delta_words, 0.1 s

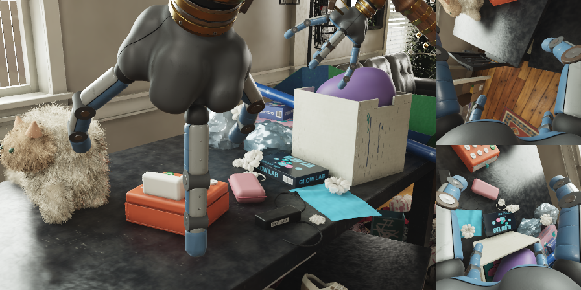R 293 148 1399, -64 75 17, 25 -1 97, 195, tips 0 -110 179, 109 0 179, 0 109 179, -109 0 179. L -64 145 526, -27 77 57, 93 5 37, 168, tips 0 95 179, 146 0 157, 0 -93 179, -146 0 157. Camera 1329, 0 28 96, 100 0 0

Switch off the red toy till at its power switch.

R right 1 tipaway 0 L left 6 down 16 away 50 tipnear 2 cw 1 tipright 2 close 14t500495500i499500500m500511500r501500500
